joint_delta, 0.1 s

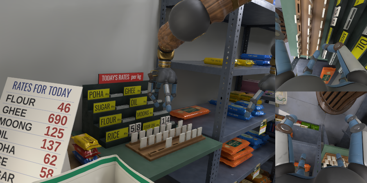R joints 26 45 -104 113 43 -97 1, 399 79 181, 0 0 -100, 0 100 0, 195, tips 0 -110 179, 109 0 179, 0 109 179, -109 0 179. L joints 82 56 -98 94 55 -85 -79, 580 526 172, 0 0 -100, 8 100 0, 16, tips 0 18 179, 146 0 158, 0 -18 178, -146 0 157. Torso joints 592. Base. Camera -397 847 436, 96 -20 -20, -19 -98 7

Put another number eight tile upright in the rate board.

L506526461492523538301501t500500500i500500500m500500500r500500500
